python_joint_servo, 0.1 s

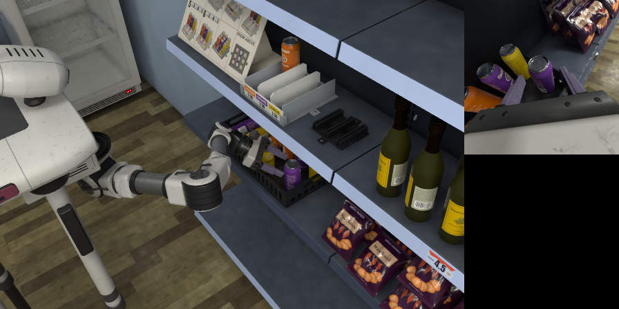R joints 65 102 -104 125 -146 94 114, 763 -175 133, 59 -64 -49, -74 -68 0, 70. Torso joints 496. Base. Camera 90 -1113 1259, 35 65 -68, 83 -55 -11
arm.servo_j([1.128, 1.776, -1.818, 2.180, -2.541, 1.646, 1.988])
arm.gripper.move(0.070)
torso.move(0.496)
base.move(0.000, 0.000, 0.000)

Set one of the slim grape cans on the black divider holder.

arm.servo_j([1.125, 1.772, -1.822, 2.171, -2.543, 1.641, 1.985])
